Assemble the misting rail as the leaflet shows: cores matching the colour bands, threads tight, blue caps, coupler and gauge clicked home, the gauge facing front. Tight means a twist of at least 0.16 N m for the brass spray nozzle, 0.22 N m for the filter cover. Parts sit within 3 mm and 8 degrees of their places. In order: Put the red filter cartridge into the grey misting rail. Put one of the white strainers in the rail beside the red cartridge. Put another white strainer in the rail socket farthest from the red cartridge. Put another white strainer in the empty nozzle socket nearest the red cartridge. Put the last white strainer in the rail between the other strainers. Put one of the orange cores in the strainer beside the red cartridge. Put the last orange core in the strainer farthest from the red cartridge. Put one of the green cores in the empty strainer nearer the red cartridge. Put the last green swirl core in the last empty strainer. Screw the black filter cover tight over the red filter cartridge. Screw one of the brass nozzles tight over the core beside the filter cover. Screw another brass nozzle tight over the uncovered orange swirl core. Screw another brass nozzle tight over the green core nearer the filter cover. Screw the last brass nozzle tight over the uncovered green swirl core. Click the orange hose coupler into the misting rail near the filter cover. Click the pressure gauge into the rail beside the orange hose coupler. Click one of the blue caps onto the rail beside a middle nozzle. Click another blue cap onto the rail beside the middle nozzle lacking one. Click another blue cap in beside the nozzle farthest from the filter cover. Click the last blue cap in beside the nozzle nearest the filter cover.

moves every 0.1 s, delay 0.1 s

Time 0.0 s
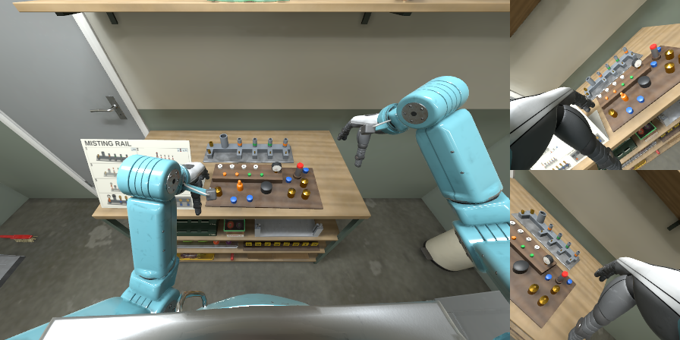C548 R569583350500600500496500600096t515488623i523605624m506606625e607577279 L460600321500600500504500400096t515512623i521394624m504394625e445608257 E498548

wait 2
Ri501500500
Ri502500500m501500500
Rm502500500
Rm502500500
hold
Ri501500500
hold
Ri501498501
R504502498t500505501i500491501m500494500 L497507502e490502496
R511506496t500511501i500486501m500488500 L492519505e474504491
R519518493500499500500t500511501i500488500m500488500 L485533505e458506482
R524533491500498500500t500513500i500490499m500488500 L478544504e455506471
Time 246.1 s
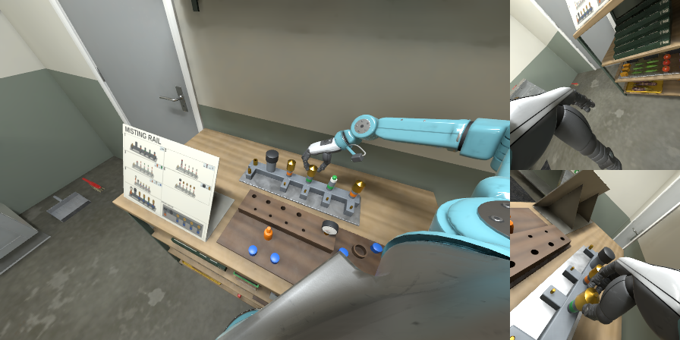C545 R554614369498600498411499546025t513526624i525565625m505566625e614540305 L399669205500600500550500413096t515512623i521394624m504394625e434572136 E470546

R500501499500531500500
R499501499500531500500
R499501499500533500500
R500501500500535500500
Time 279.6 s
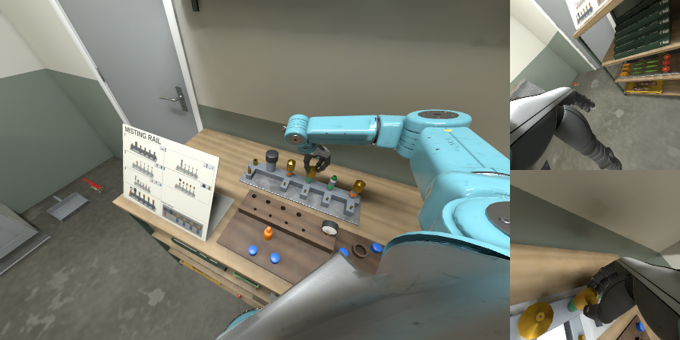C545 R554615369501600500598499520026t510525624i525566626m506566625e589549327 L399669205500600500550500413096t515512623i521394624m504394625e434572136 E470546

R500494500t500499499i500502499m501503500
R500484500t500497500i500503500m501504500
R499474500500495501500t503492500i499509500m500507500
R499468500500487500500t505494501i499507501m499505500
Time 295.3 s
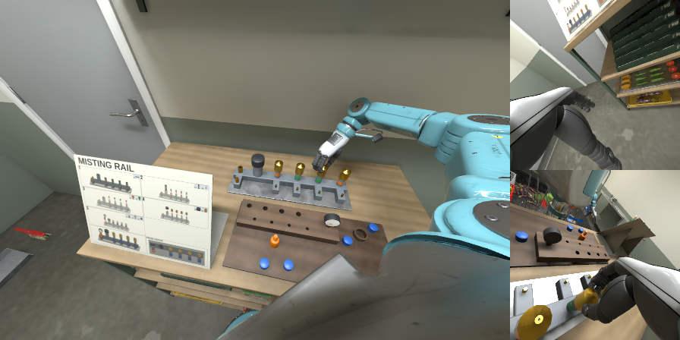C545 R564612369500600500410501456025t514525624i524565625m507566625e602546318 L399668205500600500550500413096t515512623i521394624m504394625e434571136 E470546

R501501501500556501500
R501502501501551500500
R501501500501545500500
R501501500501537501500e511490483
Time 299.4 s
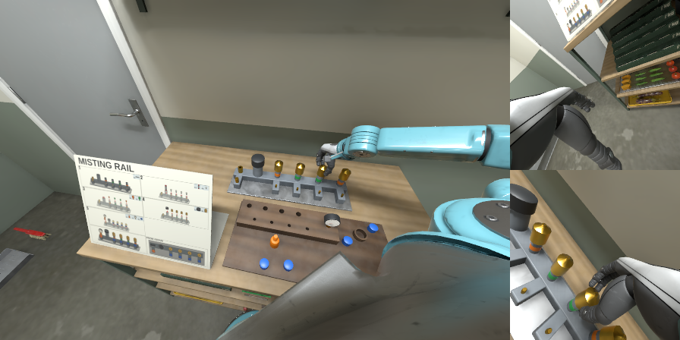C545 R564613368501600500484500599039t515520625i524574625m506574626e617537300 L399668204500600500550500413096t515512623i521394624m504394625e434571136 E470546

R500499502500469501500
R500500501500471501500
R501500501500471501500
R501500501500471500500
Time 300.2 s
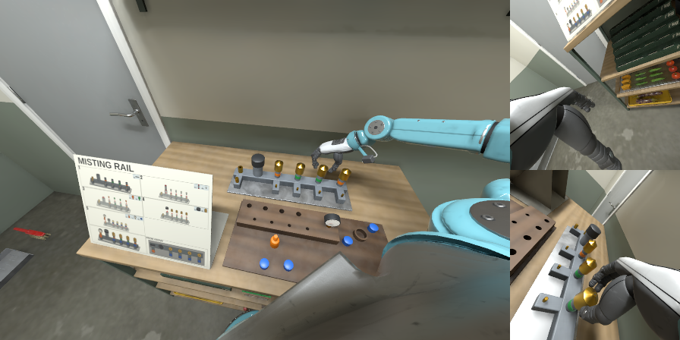C545 R564613369500600501413500549039t515520625i524574625m506574626e617537300 L399667204500600500550500413096t515512623i521394624m504394625e434571135 E470546

R499499500500450500500
R499500500500444500500
R499500499500440500500e463514542
R500501499500439499500
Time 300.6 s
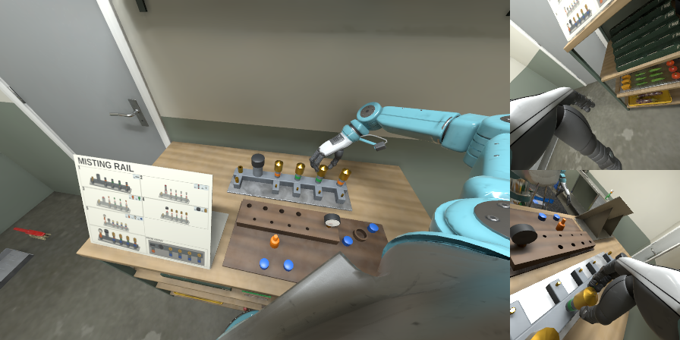C545 R563612369499600501402499478039t515520625i524574625m506574626e609543311 L399667204500600500550500413096t515512623i521394624m504394625e434571135 E470546

R500500500500439499500
R500501499500439498500
R501500500500439498500
R501500500500439498500e468499518
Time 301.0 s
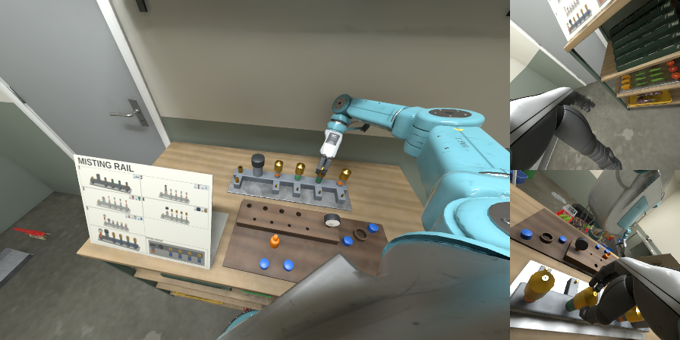C545 R563613369498600501446500416039t515520625i524574625m506574626e591547326 L399668204500600500550500413096t515512623i521394624m504394625e434571135 E470546

R501500500500443498500
R501500500500463498500
hold
hold
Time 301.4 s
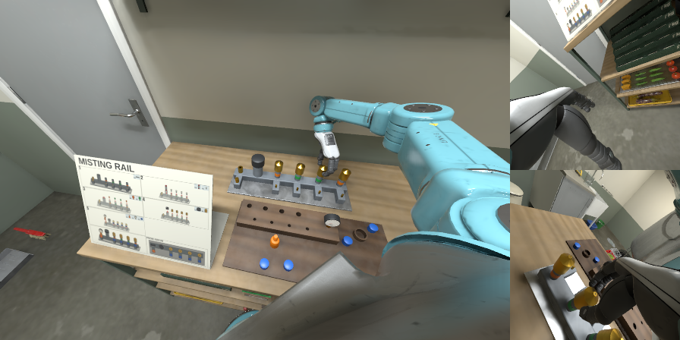C545 R564613369499600500519500402039t515520625i524574625m506574626e582547331 L399668205500600500550500413096t515512623i521394624m504394625e434571136 E470546

R501500501500500499500
R500500500
Rt500503500i500497500m500497500
Rt500505500i500495500m500494500
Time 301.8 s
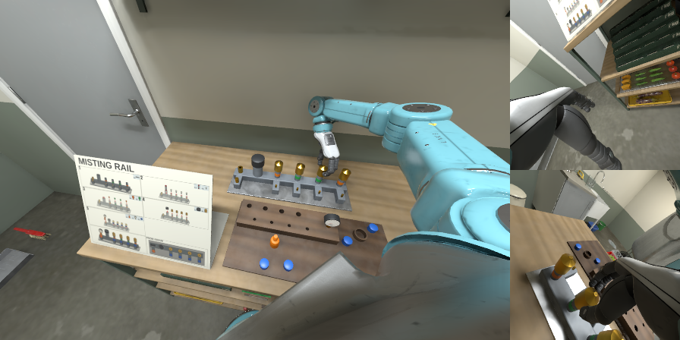C545 R564613369500600500519500402039t515520625i524574625m506574626e582547331 L399668205500600500550500413096t515512623i521394624m504394625e434571136 E470546

Rt500505500
Rt500505500i500495500m500494500
R500500500500501500500t501500500i500495500m500494500
Rt500499500i500495500m500499500
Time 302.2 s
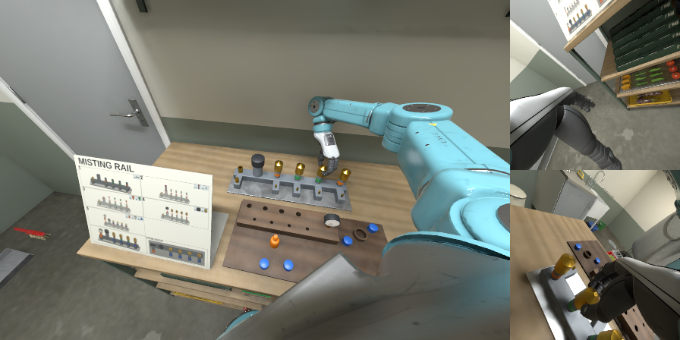C545 R564613369500600500519500402029t515524625i524568625m506568626e582547331 L399668205500600500550500413096t515512623i521394624m504394625e434571136 E470546

R500500500500503500500t501509498i499497499m500496498
R500500501500511500500t501519495i499494498m500492496
R500500501500521500500t502526492i498491497m499488495
R500500500501537500500i498490497
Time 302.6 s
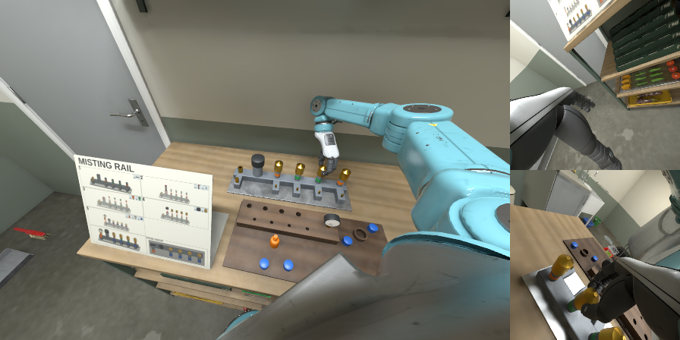C545 R564613369500600500508500400027t515525624i524567625m507567625e582547331 L399668204500600500550500413096t515512623i521394624m504394625e434571136 E470546

R500500500501551500500i498489497m499487495e522499489
R500500500500558500500t503523493
R500500500500559500500m500488496
R500500500500559501500
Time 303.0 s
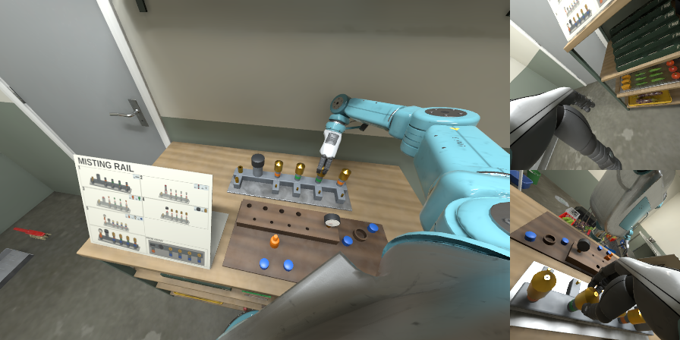C545 R564613369501600500439500421026t514526624i524567625m505567625e590547327 L399668204500600500550500413096t515512623i521394624m504394625e434571136 E470546

R501500500501559501500
R500500500501559500500
R500500500500558500500
R500500500500553501500
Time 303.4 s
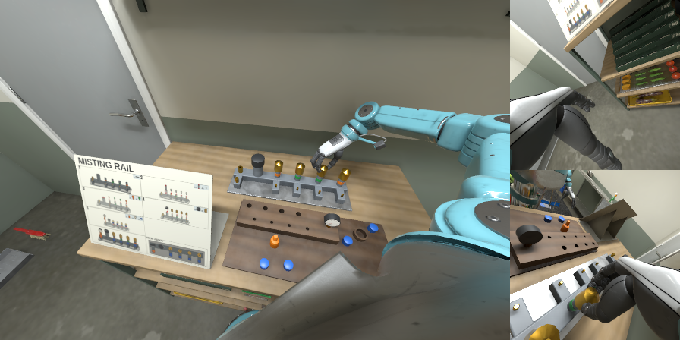C545 R564613369501600500400501494026t515526624i524567625m506566625e607543313 L399668204500600500550500413096t515512623i521394624m504394625e434571136 E470546

R501500500501548500500
R501500500501542500500
R500500500501536500500
R500500500500531500500e507495489
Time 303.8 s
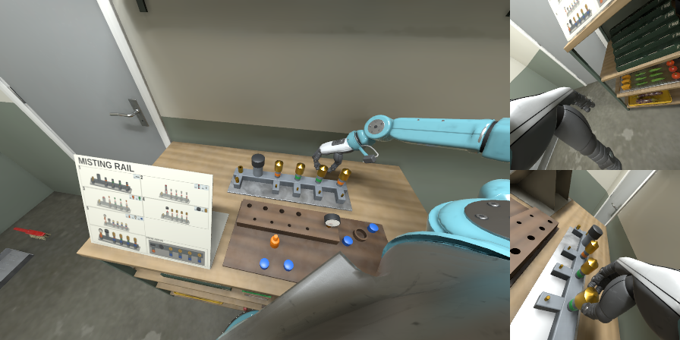C545 R564613369501600500415501552026t515526624i524567625m506566625e616537300 L399668205500600500550500413096t515512623i521394624m504394625e434571136 E470546

R500500500500530501500
R500500499500530501500
R500500499500531500500
R500500500500532500500
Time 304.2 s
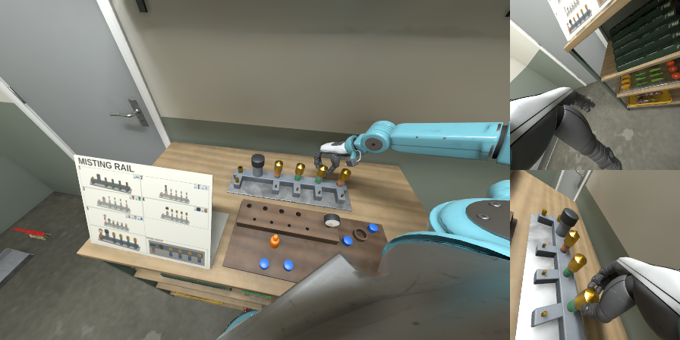C545 R564613368500600500450500587025t514526624i524567625m506567625e618535297 L399668204500600500550500413096t515512623i521394624m504394625e434571136 E470546

R500500500500533500500
R500500500500539500500
R500500500499548500500
R500500501500555500500
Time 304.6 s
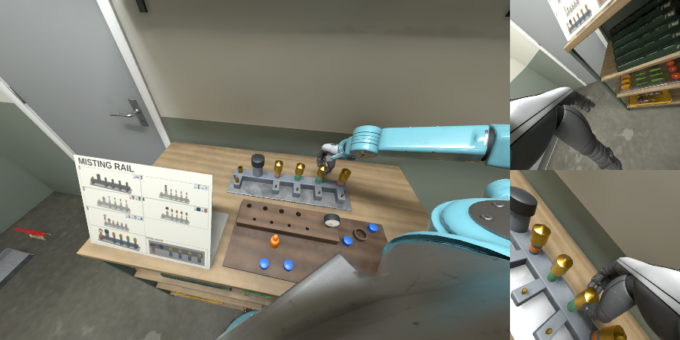C545 R564613368500600500492500600025t514526624i524567625m506567625e617537299 L399668205500600500550500413096t515512623i521394624m504394625e434571136 E470546

R500500501500558499500
R500500501500560499500
R500500501499560500500e464516538
R500500500499560500500
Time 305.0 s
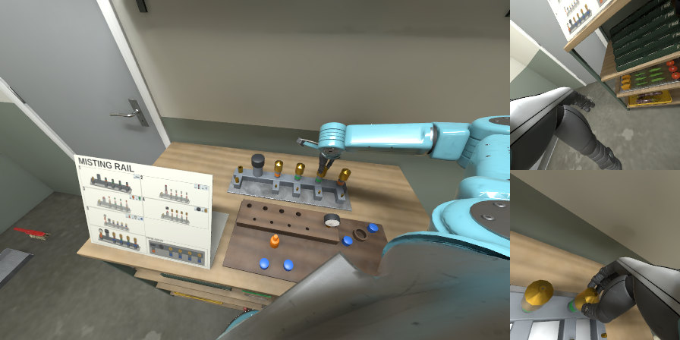C545 R564613369499600501575500566025t514526624i524566625m506566625e607544313 L399668205500600500550500413096t515512623i521394624m504394625e434571136 E470546

R500500500499560499500
R500500500499560499500
R500500500499559500500e470508519
R500500500499546500500
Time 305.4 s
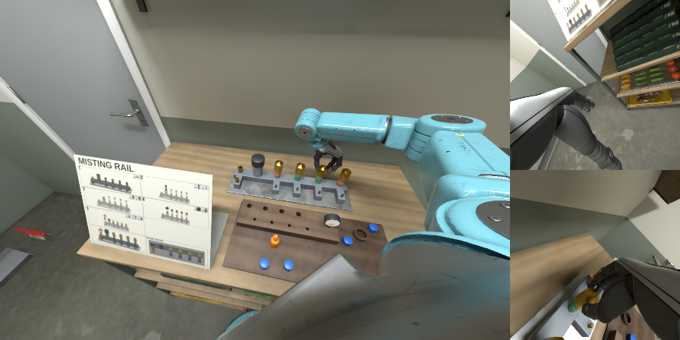C545 R564613369500600501599500487025t514526624i524566625m506566625e593550325 L399668204500600500550500413096t515512623i521394624m504394625e434571136 E470546

R500500500499524500500
hold
hold
Rt503518495i499492498m500491497
